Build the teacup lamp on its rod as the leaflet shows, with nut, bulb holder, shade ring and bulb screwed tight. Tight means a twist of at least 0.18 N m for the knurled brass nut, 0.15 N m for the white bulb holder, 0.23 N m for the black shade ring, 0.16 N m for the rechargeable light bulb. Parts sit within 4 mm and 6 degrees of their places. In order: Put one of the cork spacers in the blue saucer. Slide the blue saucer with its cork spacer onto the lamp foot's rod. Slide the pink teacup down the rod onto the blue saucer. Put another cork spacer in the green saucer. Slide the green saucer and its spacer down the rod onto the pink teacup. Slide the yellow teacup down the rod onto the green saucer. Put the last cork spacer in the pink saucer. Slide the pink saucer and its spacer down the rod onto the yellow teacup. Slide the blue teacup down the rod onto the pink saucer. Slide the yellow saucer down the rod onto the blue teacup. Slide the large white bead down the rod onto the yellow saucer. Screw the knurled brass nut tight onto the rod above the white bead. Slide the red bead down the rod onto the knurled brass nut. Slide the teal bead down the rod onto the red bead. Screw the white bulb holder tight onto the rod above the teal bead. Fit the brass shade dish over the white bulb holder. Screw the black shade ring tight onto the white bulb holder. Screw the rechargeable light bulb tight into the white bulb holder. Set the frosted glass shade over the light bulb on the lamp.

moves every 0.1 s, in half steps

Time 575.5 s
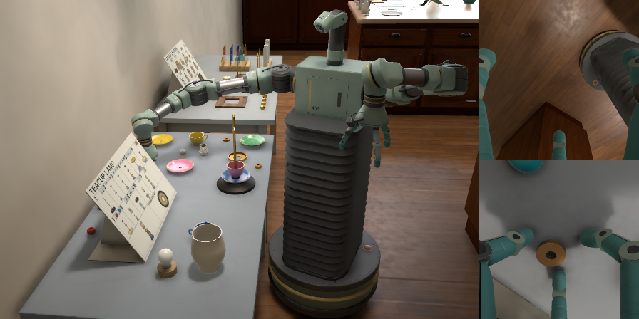C528 R394740669500600500596500529061t500460647i530518646m465520646e446664714 L589660561500600500411500545142t500582647i571459647m429459647e654615588

Rt500506499i495497499m506496499
Rt500507498i492495498m509495498
Rt500507499i493496498m509495498
Rt500498501i505503501m498501501
hold
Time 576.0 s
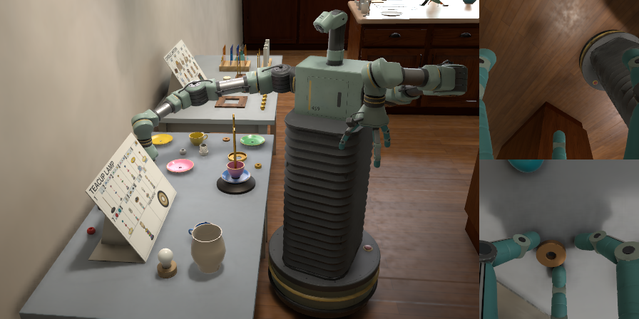C528 R394740669500600500596500529049t500466646i527515645m472516645e446664714 L589660561500600500411500545142t500582647i571459647m429459647e654615588

R503492502
R502476501502496501500i505503501m497502501
R502458501502492501500t500503501i500500501m501500501
R501452498500482500500t500506499i492495498m508495498
R502458497499470502500t500503500i498498500m502499500
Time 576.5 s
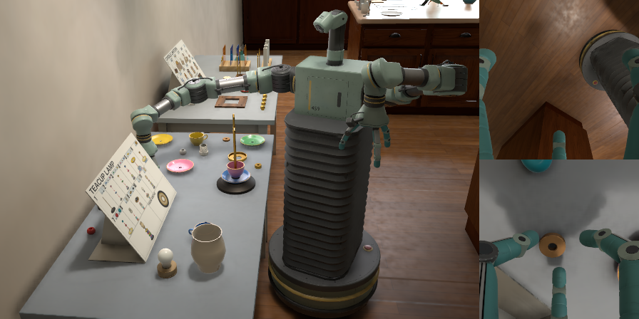C528 R393734668500600500594500535049t500467646i528516646m472516646e445662715 L589660561500600500411500545142t500582647i571459647m429459647e654615588

R501470494500460500500
R502478492500456500500m498501501
R502482492500456500500
R502484492500456500500i500501500
R502486492500456500500
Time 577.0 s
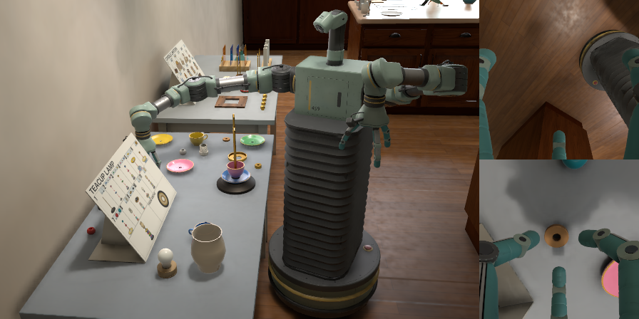C528 R393730667500600500578500563051t500466647i529517647m471517647e445659714 L589660561500600500411500545142t500582647i571459647m429459647e654615588

R501490494500458500500
R501498494500460500500
R500506496499462502500
R502506497499474502500
hold
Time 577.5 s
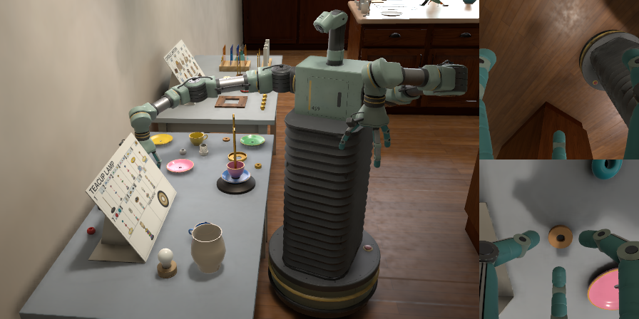C528 R393731665500600500559500581051t500466647i529517647m471517647e445660712 L589660561500600500411500545142t500582647i571459647m429459647e654615588

R503498499500496500500
hold
hold
hold
R505514503
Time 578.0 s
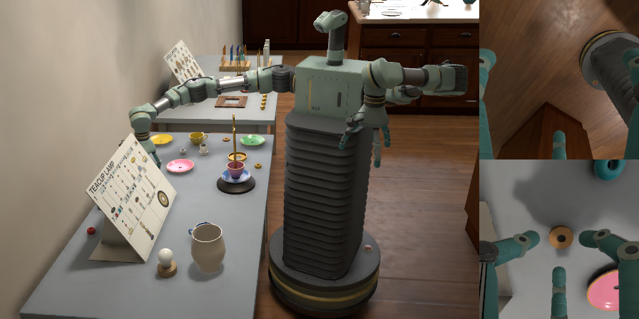C528 R393731665500600500558500582051t500466647i529517647m471517647e445660712 L589660561500600500411500545142t500582647i571459647m429459647e654615588

R509530505
R509538505
R505532503
R503524502
R502516501t500504500i497498500m504498500
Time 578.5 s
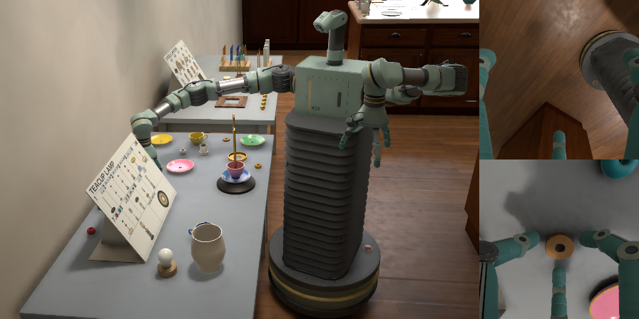C528 R393739666500600500558500582051t500467647i529517647m471517647e446663711 L589660561500600500411500545142t500582647i571459647m429459647e654615588

R503510502t500512500i490494500m511494500
Rt500512500i490494500
Rt500510500i490494500m510494500
Rt500504499i495497498m505497498
Rt500506497i492495496m508495496
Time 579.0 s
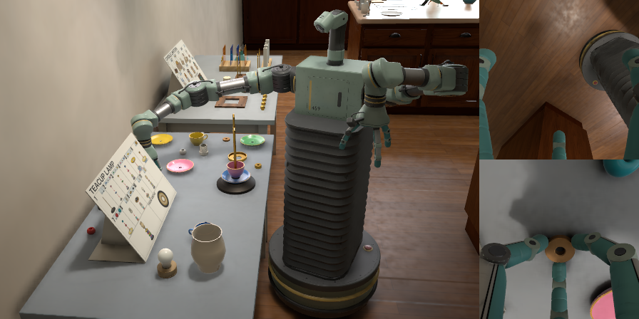C528 R394739666500600500558500582032t500477647i521512647m479512647e446664711 L590660561500600500411500545142t500582647i571459647m429459647e654615588

Rt500508496i489493494m512493494
Rm511494495
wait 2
R502488501
R503476502
R506460501
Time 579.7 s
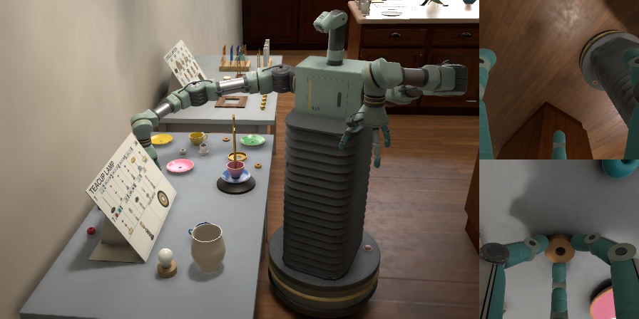C528 R393739666500600500558500582031t500478646i521512646m480512646e446663711 L589661561500600500411500545142t500582647i571459647m429459647e654615588

R517450503
R543450501
R571454500
R599460498e498472565
R618464497
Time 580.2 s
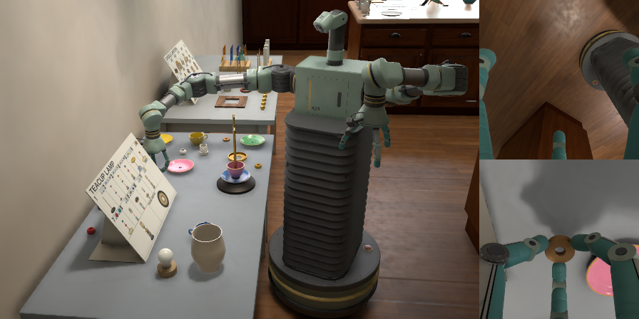C528 R406729665499600500558501582031t500478646i521512646m480512646e445658722 L589660561500600500411500545142t500582647i571459647m429459647e654615588

R630464497
R633466496
R630468497
R623470497
R608472499
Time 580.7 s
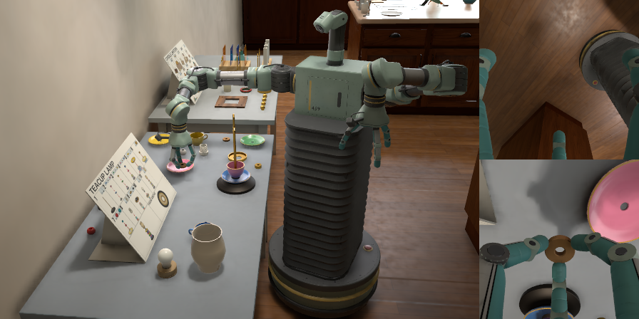C528 R432722664499600500558501582031t500478646i521512646m480512646e446655733 L589660561500600500411500545142t500582647i571459647m429459647e654615588

R595476498
R583478498
R572482499
R548486499
hold
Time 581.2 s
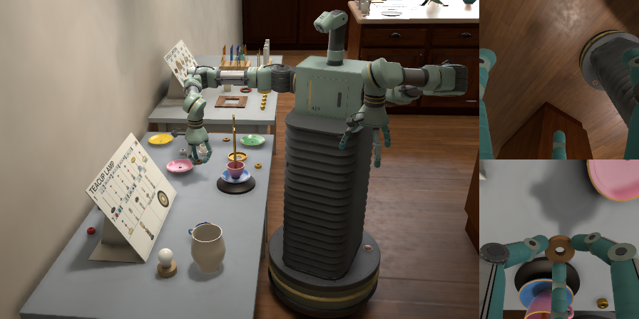C528 R447719664499600500558501581031t500478646i521512646m480512646e446654734 L589660561500600500411500545142t500582647i571459647m429459647e653615588

hold
hold
hold
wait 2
B499500497
B494500488
